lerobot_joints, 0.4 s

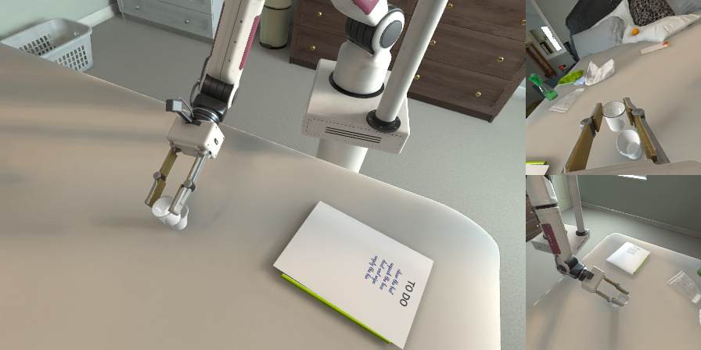R joints -46 47 114 -45 -55 -155, 365 588 119, 9 93 -35, 97 -16 -17, 44. Camera 114 935 647, 12 -66 -74, -97 -24 6
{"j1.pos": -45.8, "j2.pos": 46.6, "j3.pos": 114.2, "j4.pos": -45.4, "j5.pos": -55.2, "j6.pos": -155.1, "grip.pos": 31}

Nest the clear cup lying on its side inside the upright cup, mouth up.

{"j1.pos": -36.7, "j2.pos": 53.3, "j3.pos": 108.9, "j4.pos": -66.2, "j5.pos": -69.7, "j6.pos": -163.5, "grip.pos": 30}
